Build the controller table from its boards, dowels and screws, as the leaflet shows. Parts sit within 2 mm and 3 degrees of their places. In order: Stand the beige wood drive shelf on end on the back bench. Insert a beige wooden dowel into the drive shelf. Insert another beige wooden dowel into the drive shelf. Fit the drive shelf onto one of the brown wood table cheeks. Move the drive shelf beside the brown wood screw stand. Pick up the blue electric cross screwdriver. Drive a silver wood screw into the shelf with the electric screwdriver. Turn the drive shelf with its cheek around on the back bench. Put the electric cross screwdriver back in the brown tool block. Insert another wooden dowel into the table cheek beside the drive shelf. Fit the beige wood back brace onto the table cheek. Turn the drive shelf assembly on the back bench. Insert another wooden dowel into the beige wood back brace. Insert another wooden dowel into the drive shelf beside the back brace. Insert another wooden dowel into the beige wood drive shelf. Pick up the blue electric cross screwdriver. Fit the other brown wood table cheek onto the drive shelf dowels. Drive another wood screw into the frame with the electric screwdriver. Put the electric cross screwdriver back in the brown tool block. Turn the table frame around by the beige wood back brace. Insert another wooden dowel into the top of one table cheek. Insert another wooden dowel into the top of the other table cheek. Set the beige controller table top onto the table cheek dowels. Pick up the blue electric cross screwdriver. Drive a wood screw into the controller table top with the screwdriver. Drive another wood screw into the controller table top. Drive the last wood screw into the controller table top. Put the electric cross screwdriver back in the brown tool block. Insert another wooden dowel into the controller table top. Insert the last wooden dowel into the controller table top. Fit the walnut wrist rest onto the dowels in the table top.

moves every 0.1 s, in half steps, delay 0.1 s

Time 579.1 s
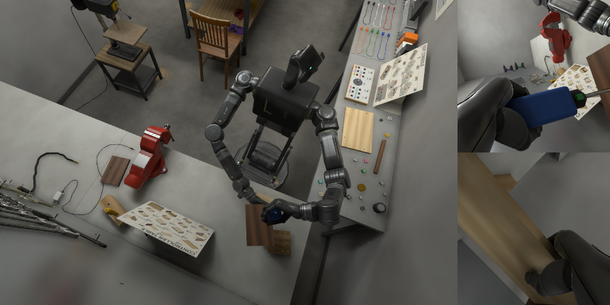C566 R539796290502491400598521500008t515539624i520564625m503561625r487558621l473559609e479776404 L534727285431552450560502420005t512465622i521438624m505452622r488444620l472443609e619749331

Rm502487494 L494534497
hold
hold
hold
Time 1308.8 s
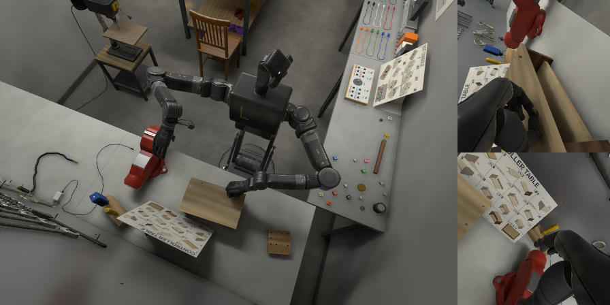C566 R422761379484599507459500409096t515488623i521605624m504606625r487607621l472604602e406735466 L503811329481591463595508470000t517460606i519449606m506457568r490459561l479460555e611756334

hold
hold
hold
Lt500499499
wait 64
R508496509507492504500t500503501i500497501m500497500r500496500l500498501
R512494516514482509500
R518496519517476512500
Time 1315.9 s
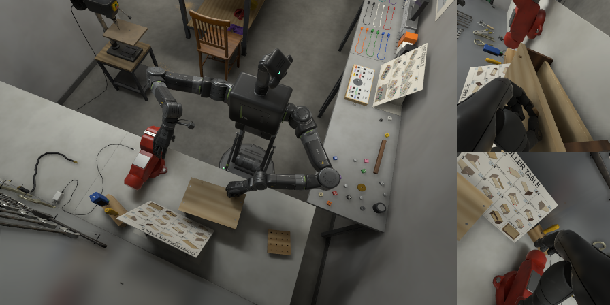C566 R423761379483598509461501408096t515489623i521605625m504605625r487606622l473603603e406735466 L503811329481591463595508470000t517461605i519449606m506457568r490459561l479460555e611756334

R521498519519472512500
R524504516519470512500
R525510512519468512500
R527518508518468510500
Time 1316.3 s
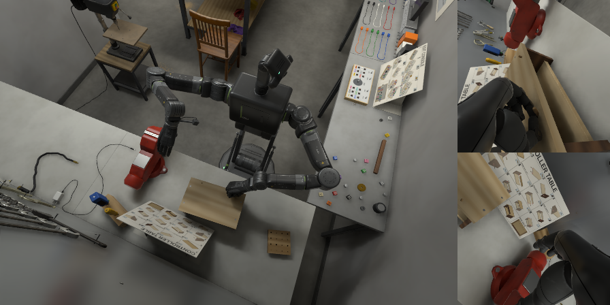C566 R426761383473595517479512403096t515491624i521603625m504603625r487603622l473600605e406733464 L503811329481591463595508470000t517461605i519449606m506457568r490459561l479460555e611756334

R530524505518468510500
R534528501517468509500
R537532498514466509500
R538536494514466509500
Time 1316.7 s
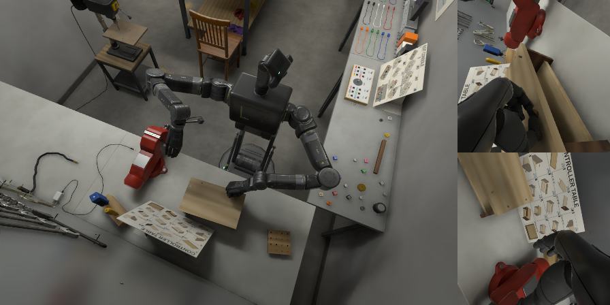C566 R431766384461589521501524403096t515491624i521603625m504603625r487603622l473600605e406733460 L503811329481591463595508470000t517461605i519449606m506457568r490459561l479460555e611756334

R540540493514466509500
R541540488513466507500e499494470
R544542488511464506500e502494468
R547542486510464505500
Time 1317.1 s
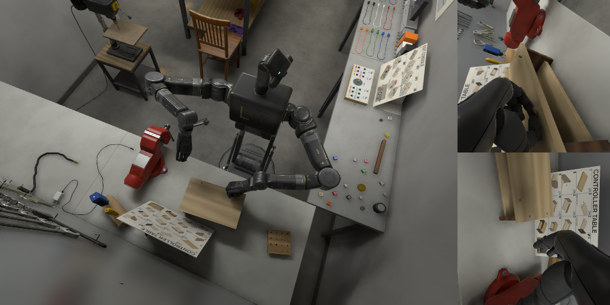C566 R438775382450585519523534409096t515491624i521603625m504603625r487603621l473600605e406732454 L503811329481591463595508470000t517461605i519449606m506457568r490459561l479460555e611756334

R549546484508464503500
R550546483507462504500 Lt501498500
R553544483507462504500
R556542480506462503500
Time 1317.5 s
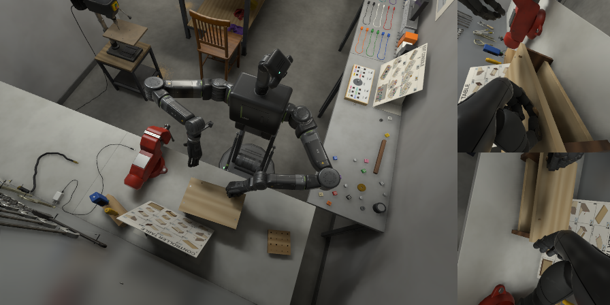C566 R448784378443582510545541421096t515491624i521603625m504603625r487603621l473600605e407733445 L503811329481591463595508470000t517461605i519449606m506457568r490459561l479460555e611756334

R557542479503462503500
R554540479501462504500
R556538480500462503500e514506451
R556536480499462501500
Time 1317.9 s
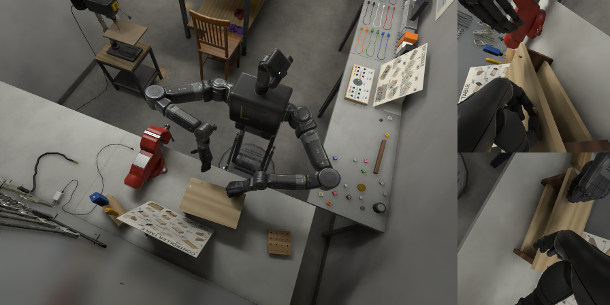C566 R459793373440580496564545437096t515491624i521603625m504603625r487603621l473600605e409735433 L503811329481591463595508470000t517460606i519449607m506457568r490459561l479460555e611756334

R556534480497462503500
R556530480496462504500
R554528482496462504500
R553526483494462506500
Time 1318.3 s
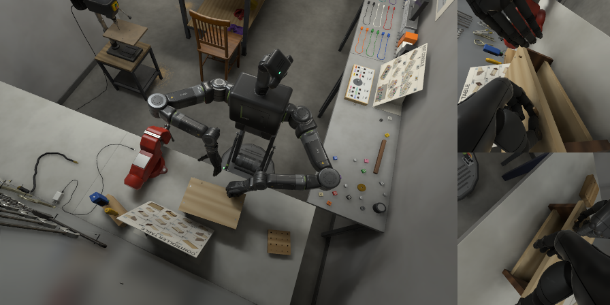C566 R471801367441578479577546456096t515491624i521603625m504603625r487603621l473600605e413737423 L503811329481591463595508470000t517460606i519449607m506457568r490459561l479460555e611756334

R553522483493462504500
R553520483491462505500
R549518484490464507500e519508465
R548516487488464508500e522506465
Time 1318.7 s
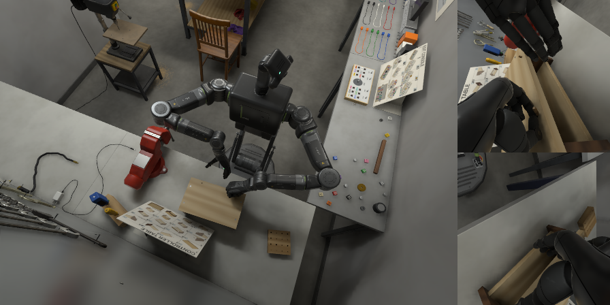C566 R482806363447574460584548476096t515491624i521603625m504603625r487603621l473600605e417740414 L503811329481591463595508470000t517460606i519449607m506457568r490459561l479460555e611756334

R546512487487464507500e518506472 Lt500499499
R543510487486464508500
R539510488484466509500
R537510490486466511500
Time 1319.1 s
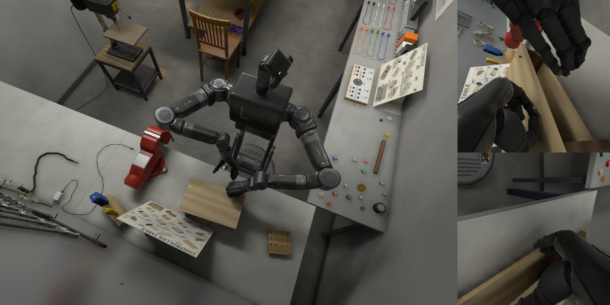C566 R492809359456567440585552494096t515491624i521603625m504603625r487603621l473600605e422741407 L503811329481591463595508470000t517460606i519449607m506457568r490459561l479460555e611756334

R536508491484468512500
R531506492481470512500
R528506492481470512500
R524506494481470515500
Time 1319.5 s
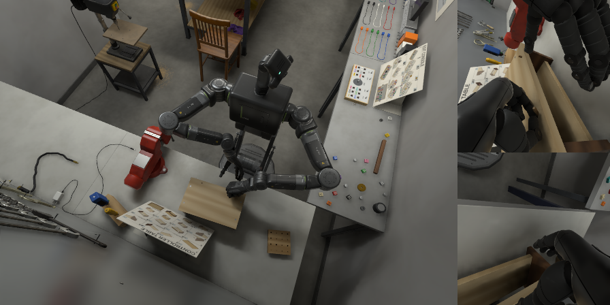C566 R499811355466555424580559507096t515491624i521603625m504603625r487603621l473600605e426744402 L503811329481591463595508470000t517460606i519449607m506457568r490459561l479460555e611756334

R521506493480470516500
R521506493480472516500
R523506489480476516500
R527508482485482514500
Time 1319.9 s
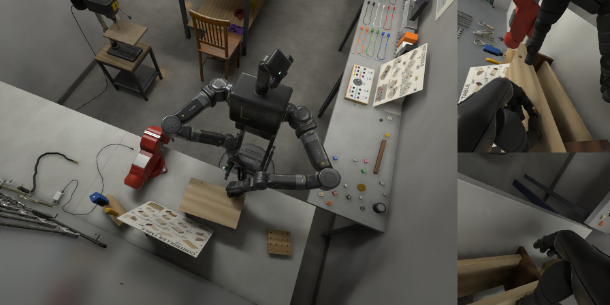C566 R505812353479540411570569515096t515491624i521603625m504603625r487603621l473600605e429746399 L503811329481591463595508470000t517460606i519449607m506457568r490459561l479460555e611756334

R532508478491488508500
R532506478496494504500
R526504481
R516502491
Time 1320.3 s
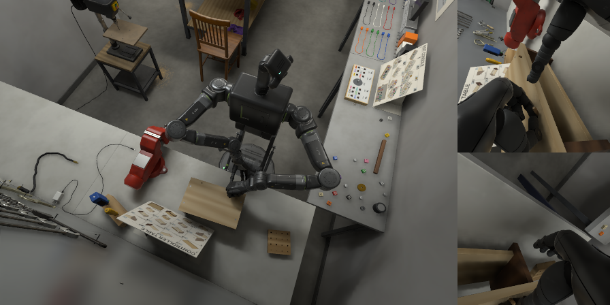C566 R511813348485532406564575515096t515491624i521603625m504603625r487603621l473600605e435748394 L503811329481591463595508470000t517460605i519449607m506457568r490459561l479460555e611756334

hold
R500498503
hold
hold
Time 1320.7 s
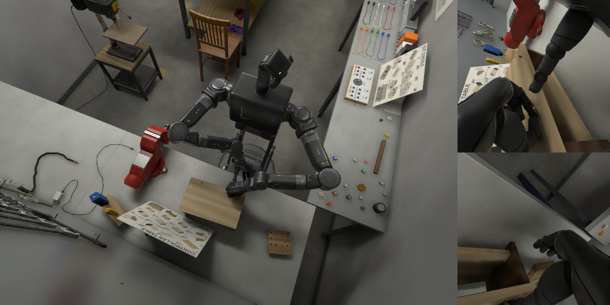C566 R513814347485532406564575515096t515491624i521603625m504603625r487603621l473600605e437749392 L503811329481591463595508470000t517460605i519449607m506457568r490459561l479460555e611756334

hold
hold
R497498503
R496498504
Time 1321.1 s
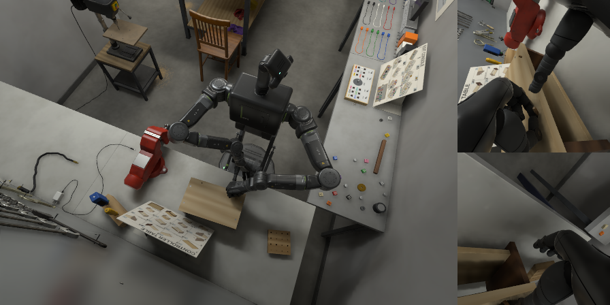C566 R513814347485532406564575515096t515491624i521603625m504603625r487603621l473600605e437748392 L503811329481591463595508470000t517460605i519449607m506457568r490459561l479460555e611756334

hold
hold
Lt501498500
hold
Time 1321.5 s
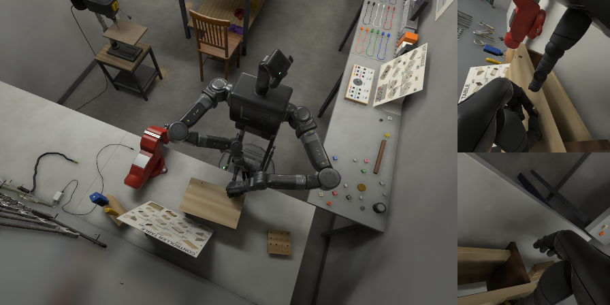C566 R513814347485532406564575515096t515491624i521603625m504603625r487603621l473600605e436748392 L503811329481591463595508470000t517460605i519449607m506457568r490459561l479460555e611756334

R500500494
R502500484
R503502477
R504502475
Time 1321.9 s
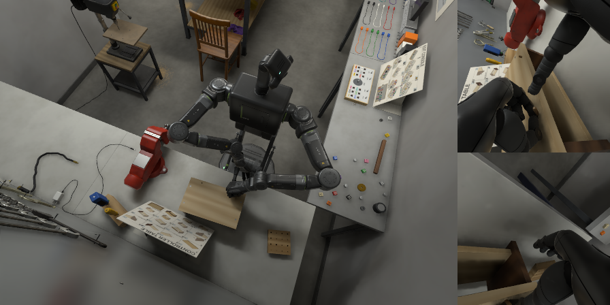C566 R513814345485532406564575515096t515491624i521603625m504603625r487603621l473600605e437748392 L503811329481591463595508470000t517460606i519448607m506457568r490459561l479460555e611756334

R502504479
R500504489
R499504496
R497504497
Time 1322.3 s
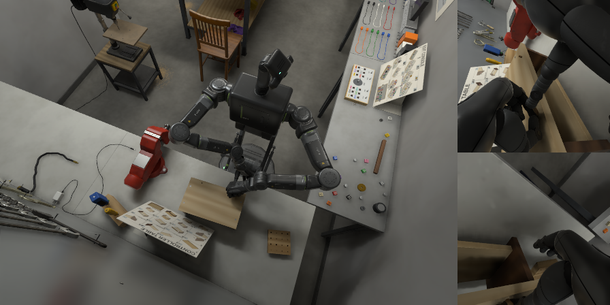C566 R514815340485532406564575515096t515491624i521603625m504603625r487603621l473600605e438749391 L503811329481591463595508470000t517460606i519448607m506457568r490459561l479460555e611756334

R499504499
R499502499
hold
hold
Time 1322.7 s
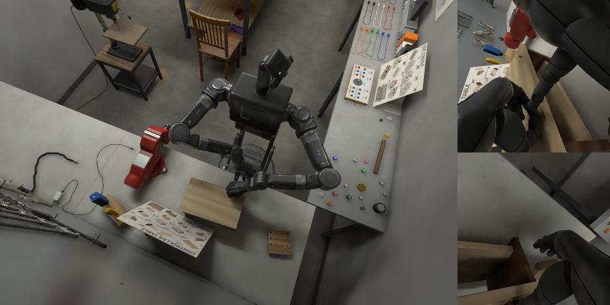C566 R513816339485532406564575515096t515490624i521603625m504603625r487603621l473600605e438749391 L503811329481591463595508470000t517460606i519448607m506457568r490459561l479460555e611756334

hold
R500500500 Lt500499499
hold
hold
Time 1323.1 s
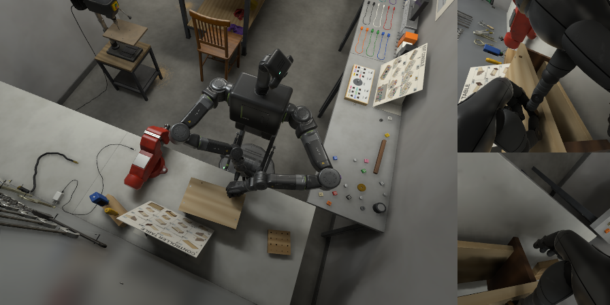C566 R513816339485532406564576515096t515490624i521603625m504603625r487603621l473600605e438749391 L503811329481591463595508470000t517460606i519448607m506457568r490459561l479460555e611756334

R499500501t501502501 Lt501494497i501506497
L503506506t502485491i503514491
Rt501503501 L501504504t504477483i505521483m500499498r499499498l500500499
L503502503t504476482i505522482m500500497r500500497l500499498
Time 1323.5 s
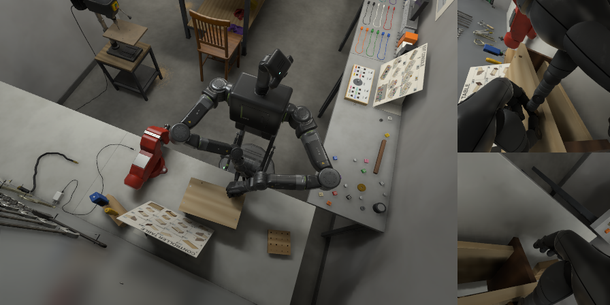C566 R513817339485532406564576515096t514489623i521603625m504603625r487603621l473600605e438750391 L503811329481591463595508470000t517459605i519449606m506457568r490459561l479460555e611756334

L501500501m500500497r500499497
Rt502503501 L501498499m500500497l500499498
L500496497t505477482m500499498r500499498l500499498
Rt502503501 L497492494m500499498
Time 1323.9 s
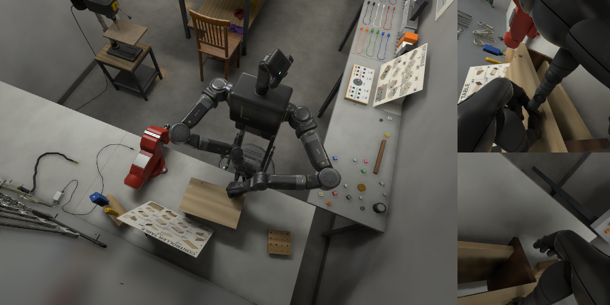C566 R513817339485532406564576515096t514490624i521603625m504603625r487603621l473600605e438750391 L503811329481591464595508469000t517458606i520449607m506456565r490458558l478459553e611756334

L496488493499500501500t505477481r499499498
L497486489t504479483i505520483m500499498l500500498
Rt502504501 L499486484t503483487i504517487m500499497r500499498l500499498
L508482476t502487490i503513490r500499498
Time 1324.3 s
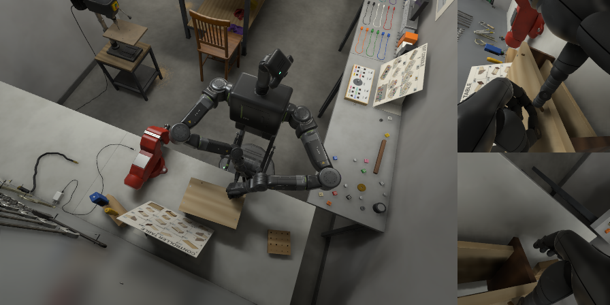C566 R513817339485532406564576515096t514490624i521603625m504603625r487603621l473600605e438750391 L503809327481591463595508469000t517458606i520449607m506455563r490457556l478458551e611755334

L516480471t502492493i503508494m500499498r500499498l500499498
Rt503504501 L533482468t501497496i501504497m500499498r500499498
Rl499502499 L548486469t501501499i501499500m500499499
L557490470t500501499m500501503r500500502l501501502
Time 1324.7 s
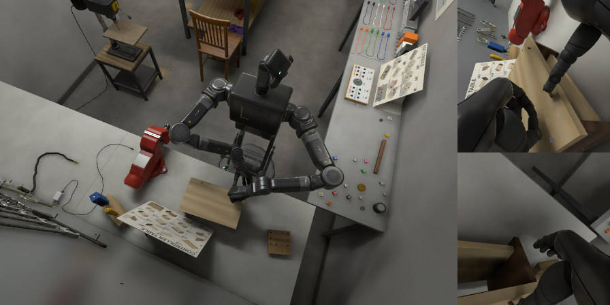C566 R513816339485531406564576515096t515491624i521603625m504603625r487603621l473600605e438750391 L507806321481591463595508469000t517460605i519450606m506454559r490456553l477457548e615753335

L562492472m500502505r500501504l501502504
L554496479m500502506r500502505l501502505e543490520
L539496485t501490495i501508495m500501505r500502504l501502504e531494515
L520496492t503482488i503516487r500501502l501501502e517498509
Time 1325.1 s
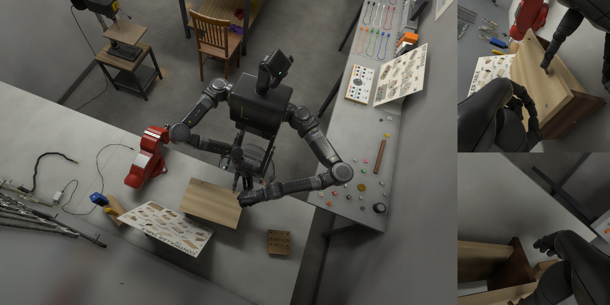C566 R514816339485531406564576515096t515491624i521603625m504603625r487603621l472601604e438750391 L519805315480591463595508469000t517461605i520448607m506456564r490458557l478459552e625752339

Rt502504500 Lt504479485i505518485m500499498r500499498l500499498
Lt503483489i504515489m500500497r500499497l500499498
Lt502488492i503511492m500500497l500499498
Rt500499500 Lt502492495i502507495m500500497r499499498l500499498
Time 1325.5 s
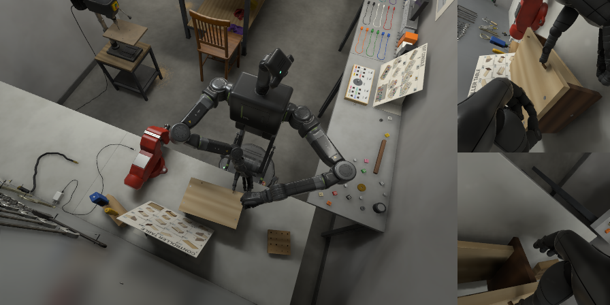C566 R513817339485532406564576515094t516494624i521603625m504603625r487603621l472601604e438749391 L521804313481591463595508469000t517460605i519449607m506455564r490458557l478459552e627752340

Rt499497500 Lt501497498i501503498r499499498
Rt498497500 Lt501501500i501499500m500499498r500499498l500499498
R500496503 L497496506m500500501r500500501l500500501
Lm500500504r500501503l501501503
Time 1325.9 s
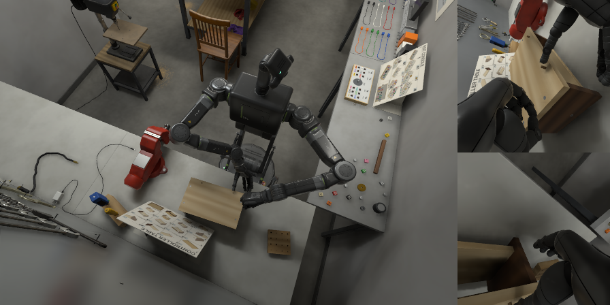C566 R513817339485532406564575515096t516492624i521603625m504603625r487603621l472601604e438749391 L522804313481591463595508469000t517460605i520449607m507455561r490457555l478457550e627752340

Lt501496498i501504498m500501505r500501504l501502504
Lt502486491i502513491m500501504r500501503
Lt504478484i504519483m500500501r500500501l501501501
Lt503482487i503516487m500500497r500499497l500499498
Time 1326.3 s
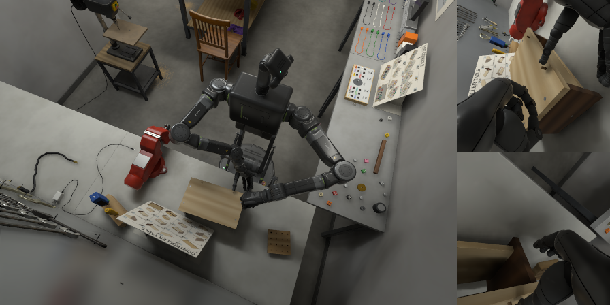C566 R513817339485532406564575515096t515491624i521603625m504603625r487603621l472601604e438749391 L521804314481591463595508469000t518459604i521449606m506456566r490458559l478459553e627751340

R500492506504500499500 Lt503487491i504512491r500499497l500499498
R500484508516500496500 Lt502492494i503508494m500500497l500499498
R498478510527500494500e504438502 Lt501496497i502504497m500499497r500499498l500499498
R500476508534500492500e506428503 Lt501501500i501499500r500499498
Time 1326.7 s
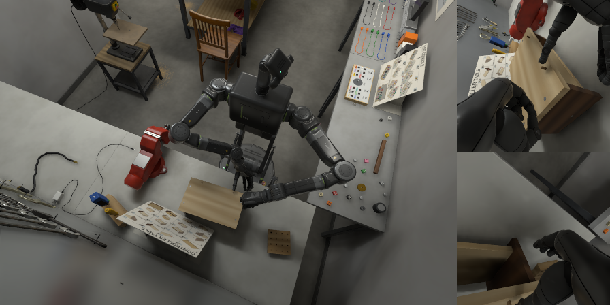C566 R514815340485536408565574519096t515491624i521603625m504603625r487603621l472601604e438747391 L521804314481591463595508469000t517459604i519449606m507456563r490457556l478458552e627751340

R501476507536500491500e510432505 Lt500503501i500497501m500499499
R500478503536500491500e508442506 Li499498501m500500503r500501502l501501502
R497482497538500491500 Lt500497498i500503498m500501505r500502504l501502503
R497482497538500491500 Lt503486492i503513492m500501505l501502503
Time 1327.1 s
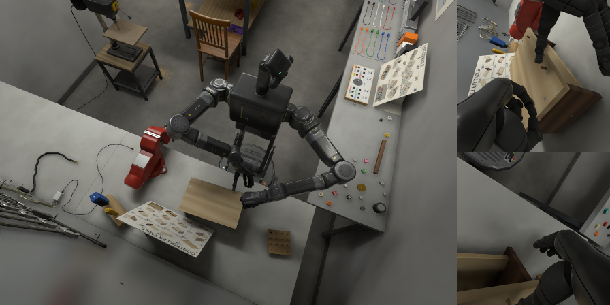C566 R514812341488559420568563536096t515491624i521603625m504603625r487603621l472601604e439733392 L521804314481591463595508469000t517462604i520447607m507455562r490457555l478458550e627752340

R497482497536500491500 Lt500504502i499496502m500501510r500502509l501502508
R499482499536500491500 Lt500502503i500496503
R500488500528500492500 Lt500502502
R501496501520500495500 Lt500500501i500500501l500500501
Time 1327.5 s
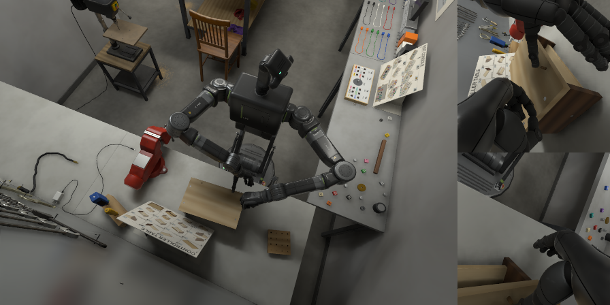C566 R514809340492578438572547551096t515491624i521603625m504603625r487603621l472601604e440731392 L521804314481591463595508469000t517462605i519446607m507457572r490460564l479461558e627752340

R500504503 Lt500498500i500501500
R500506503 Li500502500
R497508503500500500500 Lt500498501
R497508503e501502499 Lt500499500i499500499
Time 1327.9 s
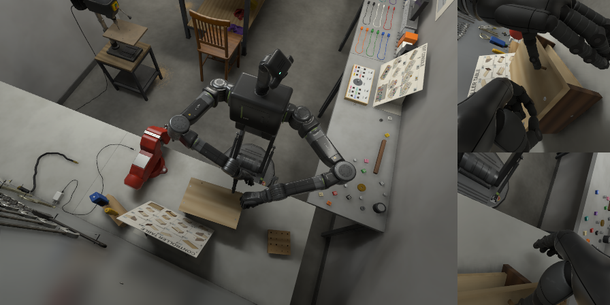C566 R514810340494584446573541555096t515491624i521603625m504603625r487603621l472601604e440734391 L521804314481591463595508469000t517461606i520446608m507456574r490460566l479461560e627752340

R497508503e501502499 Lt502491494i502510493m500500499r500500498l500500499
R499510501t502501501e503502497 Lt503482486i504518486m500500497r500500497l500500497
R499512501 Lt504480485i505519485m500500497r500500497l501500497
R497514503t503504501 Lt503484488i504514489m500500497r500500497l501499497
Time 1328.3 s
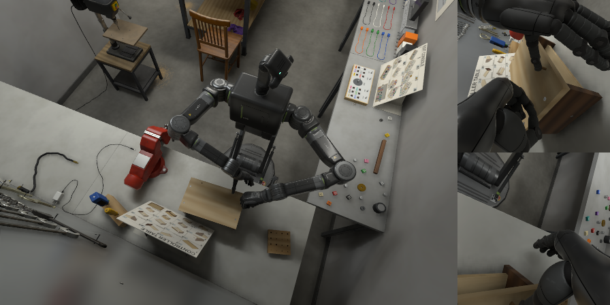C566 R514811340494583445573541555096t513488623i521603625m504603625r487603621l472601604e441734391 L521804314481591463595508469000t518459605i519449606m507456572r490460564l479461558e627752340

Rt504506502 Lt502489492i503511493m500500497r500500497l501499497
Rt506508503 Lt501493495i501506496m500500497r500500497
R498504507t507510503 Lt500498498i501502499m500500497r500500497l500500498
Rt508511504 Lt500502500i500498501m500500497r500499497l500500498
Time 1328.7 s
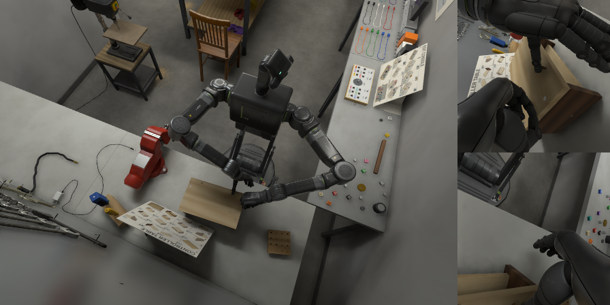C566 R514813340494583445572542555096t511485622i521603625m504603625r487603621l472601604e441735391 L521804313481591463595508469000t518459605i519449606m507456569r490460560l479460554e627752340

Rt509512504 Lm500500497l500500498
R498502507t509513504 Lr499498499l500499499
R498496507t510514504 Lt501496497i501504497m500500501r499499501l500499501
R500490508t510514504 Lt502486491i503513491r500500502l500500502
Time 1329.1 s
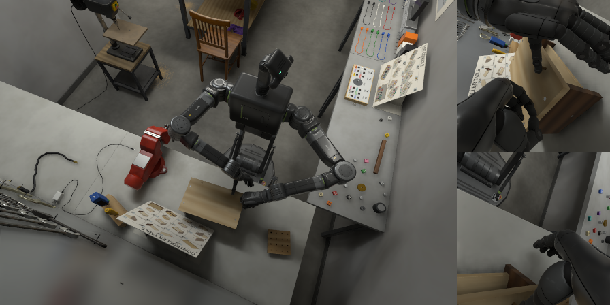C566 R514813340494583445572542555096t511486622i521603625m504603625r487603621l472601604e441735391 L521804314481591463595508469000t518461605i519447607m507456565r490459557l479460552e627752340

R500486508t510513503 Lt504479484i505519484m500500501r500500501l500500501
R500484511t509511503 Lt503482487i504516487m500500497r500499497l500499498
R495480515497502500500t508508502 Lt502487491i503511492r500499497l500499498
R488480519490502501500t505504501 Lt501491494i502507495m500500497l500499498
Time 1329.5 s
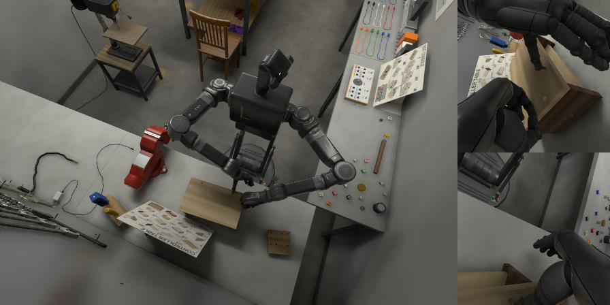C566 R514810340494583445572541555094t518494625i521603625m504603625r487603621l472601604e440734391 L521804314481591463595508469000t518459604i520449605m507456565r490458558l478459553e627752340

R477484528479502504500t498497499 Lt501496497i502503498m500500497r500499498l500499498
R469494537470500506500t494493498e479454533 L496498504t500501500i500498501r500499498
R469500546466500508500t494494498e476456536 L487498515504500499500t500503501i500497502m500498499r499499499
R469504549466500508500t496496499e474474533 L474498528506500497500m500499503r500500502l501501502
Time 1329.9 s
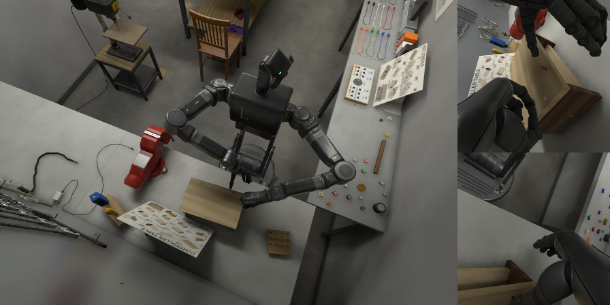C566 R510807345491575434571551548093t519495625i521603625m504603625r487603621l472601604e436727397 L521804314481591463595508469000t518460604i521449605m507456561r490457555l478458550e627752340

R468508547469500508500e467504529 L461496537509500497500t500498498i500503498m500500505r500501504l501502503
R468510542469500508500e461528526 L452498543511502497500t502487491i503513491l501502503
R474510533473500506500e468536519 L448498547511502497500t504478484i505519484l500500501
R484506524479500504500 L449498545511500497500t504480486i505518486m500499498r500499498l500499498
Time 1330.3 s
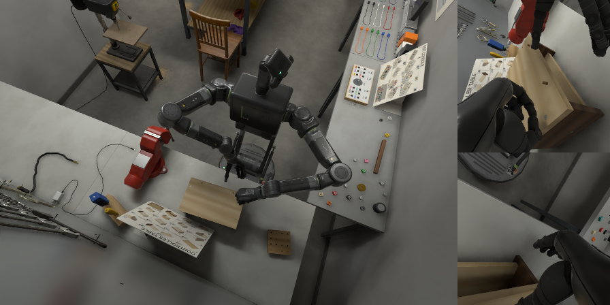C566 R503808354488557419568565535096t515491624i521603625m504603625r487603621l472601604e430726403 L514804321482593469595508469000t517460604i519448606m507456565r490458558l479459553e621751337

R494500514 L455498543511500497500t503484489i504513491m500500497
R498498507 L462502539509500497500t502489493i503509494m500500497r500499498
L475508526504502499500t501493496i502505497m500500497r499499498l500499498
L490514512503502500500t501498498i501501499r499499498
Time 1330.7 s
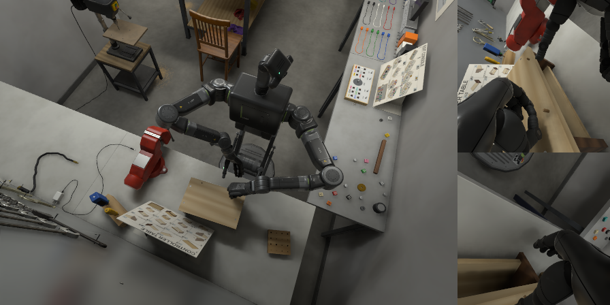C566 R501809356487549414567568528096t515491624i521603625m504603625r487603621l472601604e426731405 L504804329484596477595509470000t517459604i520449605m507455563r490457557l478458551e611751333

L498510504t500503501i500497502m500499498r500499498l500499498e497502500
Lm500500501r500501500l500500501e500496500
Lm499501504r500501503l501501503
Lt501491495i501508495m499501505r500502504l501502504
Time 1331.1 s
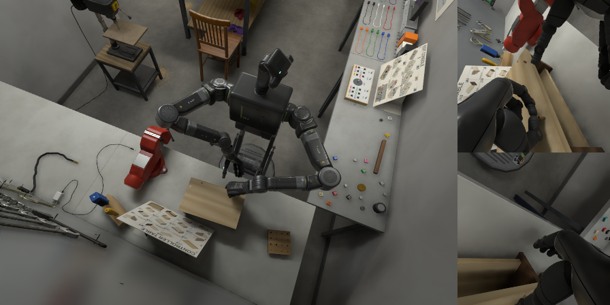C566 R501808356487549414567569528096t515491624i521603625m504603625r487603621l472601604e426731405 L503807330484596478595509469000t518461605i521447607m507455561r490456555l478457549e610752333

R500498503 Lt503481487i503517487
Lt504478484i502519484m500500501r500501500l501500500
Lt503483488i500513490m500500497r500499497l500499498
R499500501 L500498500t503488492i502511492
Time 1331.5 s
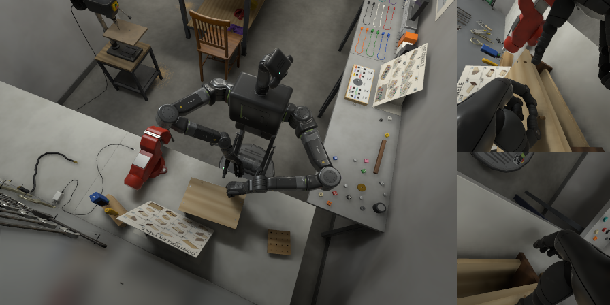C566 R501809356487549414567568529096t515491624i521603625m504603625r487603621l472601604e426731405 L503807331484596478595509469000t516458603i521449605m506456566r490458558l478459553e610752333

Lt503492495i502507495l500499498
Lt503497498i502503498m500499497r500499498l500499498
Lt502502500i501499500r500499498
Lt501504501i500497501m500499499
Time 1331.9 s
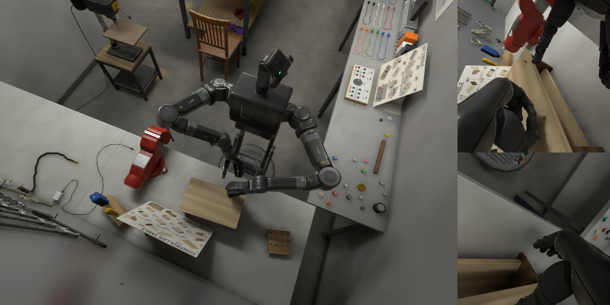C566 R500809356487549414567568529096t515491624i521603625m504603625r487603621l472601604e426731405 L503807330484596478595509469000t516459604i520449606m506455562r490457555l478458550e610752333

Li499497501m500500503r500501502l501501502
L500502503t501498499i501502499m500501505r500502504l501502504
L500508503500498500500t503487492i503512492m500501505r500501504
L503512503t504478485i504520484m500501502
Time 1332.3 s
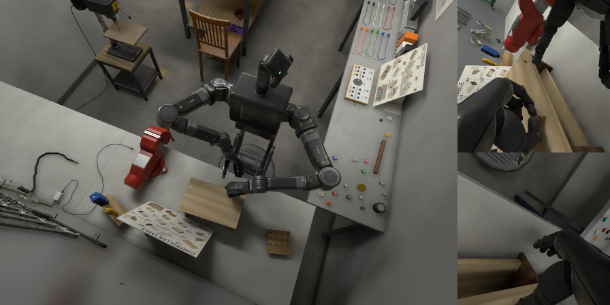C566 R500809356487549414567568529096t515491624i521603625m504603625r487603621l472601604e426731405 L503807330484596478595509469000t517461604i521447606m506455563r490458556l478459551e610752333

L503510503t503481487i504517487m500499498r499499498l500499499
L501508501t503485490i504513490m500500497l500499498
R501500501 L501512501t502490494i503510494m500500497
L501514501499500499500t501494497i502506497m500499497r500499498l500499498
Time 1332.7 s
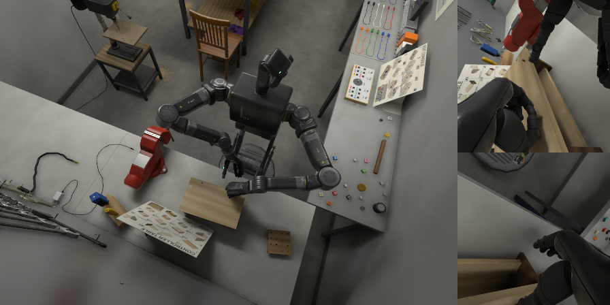C566 R500809356487549414567569529096t515491624i521603625m504603625r487603621l472601604e426731405 L503808330483596478595510470000t517459603i520449605m506455564r490457557l478458552e610753333

Lt500499500i501501500m500499497r500499498
Lt500504502i500497502r500499498l500499498
Li497496503m500500502r500500501l500500501
Lm500501505r500501503l501501503
